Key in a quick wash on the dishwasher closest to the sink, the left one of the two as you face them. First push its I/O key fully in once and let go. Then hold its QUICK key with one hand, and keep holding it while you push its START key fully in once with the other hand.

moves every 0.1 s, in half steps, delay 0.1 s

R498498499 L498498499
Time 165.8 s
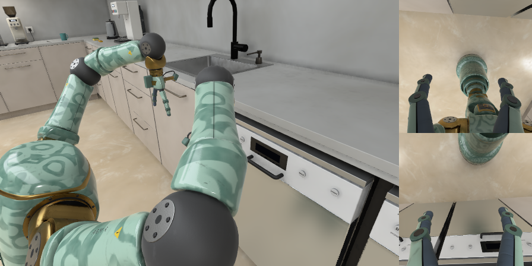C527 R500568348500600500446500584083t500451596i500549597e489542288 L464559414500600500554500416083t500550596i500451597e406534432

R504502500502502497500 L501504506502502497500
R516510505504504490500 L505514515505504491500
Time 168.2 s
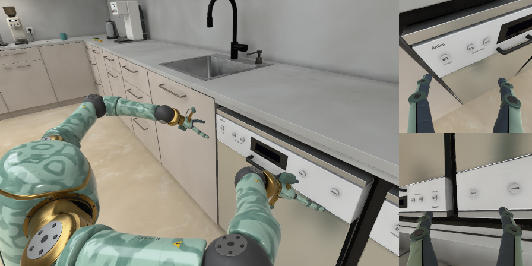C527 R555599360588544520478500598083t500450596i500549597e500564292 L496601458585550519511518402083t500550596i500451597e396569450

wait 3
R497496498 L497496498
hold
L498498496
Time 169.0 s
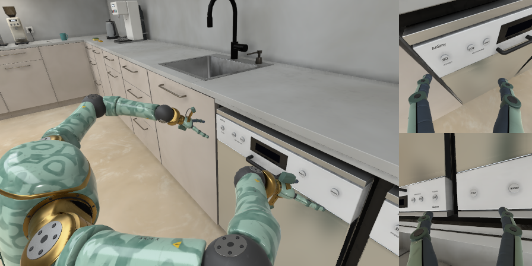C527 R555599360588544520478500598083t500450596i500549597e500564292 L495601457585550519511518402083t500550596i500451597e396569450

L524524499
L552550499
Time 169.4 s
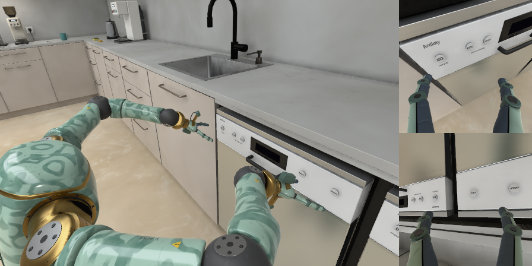C527 R555599360588544520478500598083t500450596i500549597e500564292 L501607457584550519511518402083t500550596i500451597e403571449

L549520516
L531504514e547486482
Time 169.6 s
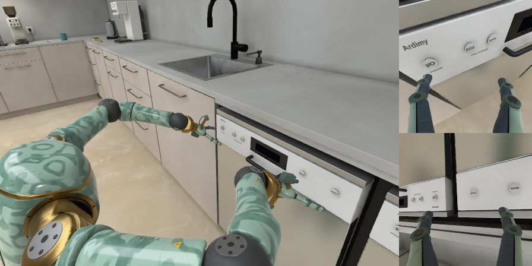C527 R555599360588544520478500598083t500450596i500549597e500564292 L509611459584550519511518402083t500550596i500451597e411573448

L519498512e536482484
L513496510500500500500e526492488
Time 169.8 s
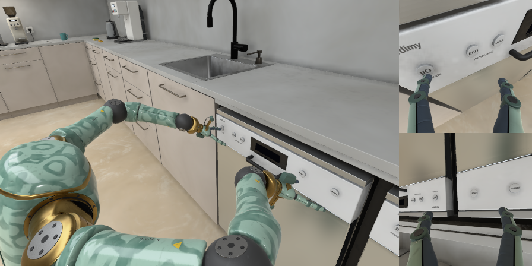C527 R555599360588544520478500598083t500450596i500549597e500564292 L513612461584550519511518402083t500550596i500451597e416572446

L507498504
R501500503
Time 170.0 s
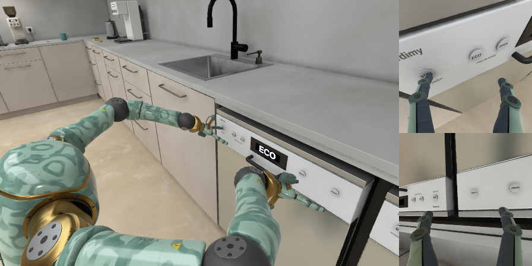C527 R555599360588544520478500598083t500450596i500549597e500564292 L514612462584550520512518402083t500550596i500453597e418571445

L507502497i500495498
Li500494498
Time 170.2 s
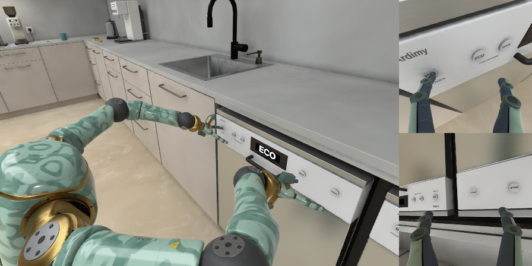C527 R555599360588544520478500598083t500450596i500549597e500564293 L514611463584550521514518403083t500550596i500456598e418571445

R500500500 L504504493i500492498
L493504484i500490497
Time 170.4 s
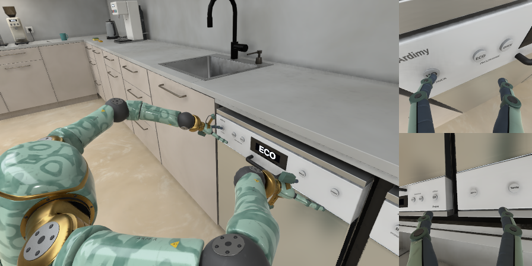C527 R555599360588544520478500598083t500450596i500549597e500564293 L514611463584550521514518403082t500550596i500457598e418572445

L481504474i500490497
L475502454i500492497
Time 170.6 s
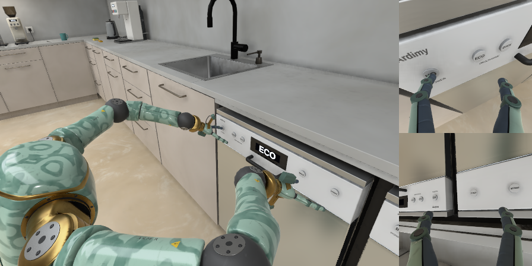C527 R556599360588544520478500598083t500450596i500549597e500564293 L514612462584550521514518403083t500550596i500453598e417572445

R495494497 L481498436i500498499
L503496422i500503501
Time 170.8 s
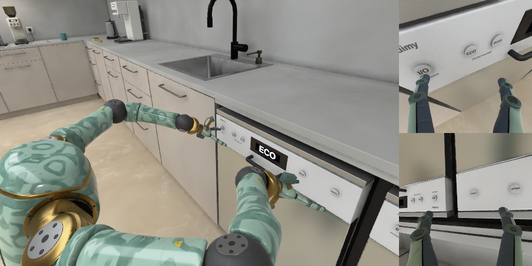C527 R556599360588544520478500598083t500450596i500549597e500564293 L512612458584550520512518402083t500550596i500447595e414574447

L526496415
L544498417i500503501e557506476
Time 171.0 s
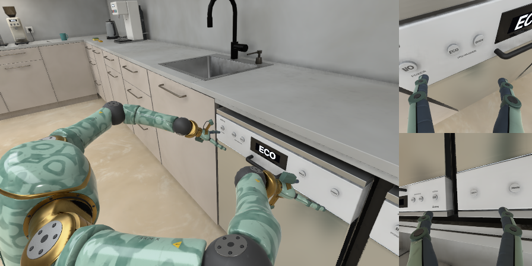C527 R555599360588544520478500598083t500450596i500549597e500564292 L512612450584550519512518402083t500550596i500448596e414576447

L555498426
L558496449
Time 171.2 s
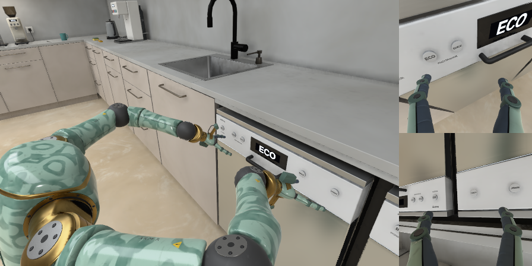C527 R556599360588544520478500598083t500450596i500549597e500564292 L517612440584550519511518402083t500550596i500450596e420576445

L554498474
L542498497
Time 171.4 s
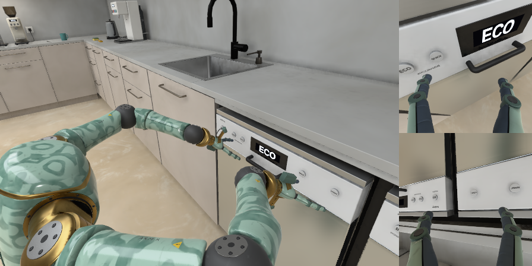C527 R556599360588544520478500598083t500450596i500549597e500564292 L525612434584550519511518402083t500550596i500450597e429577439

L528498512
L519498514
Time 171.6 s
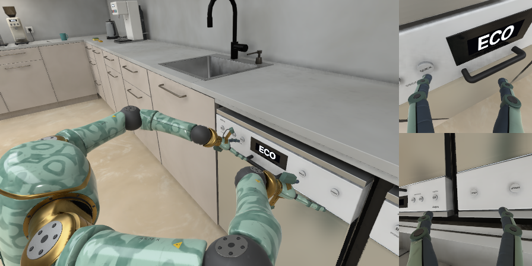C527 R556599360588544520478500598083t500450596i500549597e500564292 L530612434584550519511518402083t500550596i500450597e432577437

R496498500 L513498510
L507498507
